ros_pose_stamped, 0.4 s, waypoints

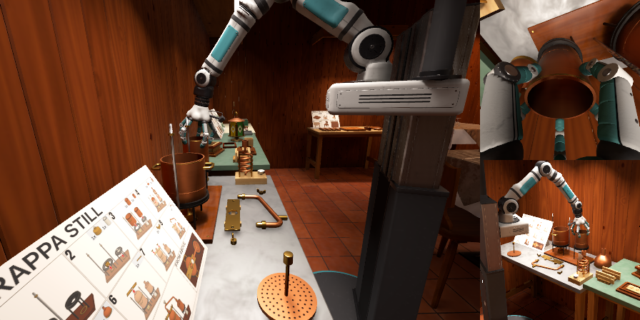R 682 37 264, 25 2 -97, 75 63 20, 104, tips 0 -60 146, 58 -18 147, 35 48 147, -36 48 146, -55 -19 147. Base. Camera 189 844 425, 33 -91 -26, -94 -34 -2
pose: {position: {x: 0.6816, y: 0.0369, z: 0.2639}, orientation: {x: 0.423, y: 0.898, z: 0.060, w: 0.108}}
gripper: {position: 0.1037}
thumb: {thumb_x: 0.0000, thumb_y: -0.0598, thumb_z: 0.1463}
index: {index_x: 0.0578, index_y: -0.0184, index_z: 0.1467}
middle: {middle_x: 0.0347, middle_y: 0.0483, middle_z: 0.1466}
ring: {ring_x: -0.0358, ring_y: 0.0485, ring_z: 0.1465}
little: {little_x: -0.0554, little_y: -0.0187, little_z: 0.1466}
base: {forward: 0.0000, left: 0.0000, turn_left: 0.000}

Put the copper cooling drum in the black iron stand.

pose: {position: {x: 0.6810, y: 0.0370, z: 0.2569}, orientation: {x: 0.423, y: 0.898, z: 0.060, w: 0.106}}
gripper: {position: 0.0888}
thumb: {thumb_x: 0.0000, thumb_y: -0.0294, thumb_z: 0.1396}
index: {index_x: 0.0147, index_y: -0.0052, index_z: 0.1338}
middle: {middle_x: 0.0089, middle_y: 0.0117, middle_z: 0.1326}
ring: {ring_x: -0.0115, ring_y: 0.0136, ring_z: 0.1355}
little: {little_x: -0.0148, little_y: -0.0041, little_z: 0.1329}
base: {forward: 0.0000, left: 0.0002, turn_left: 0.000}
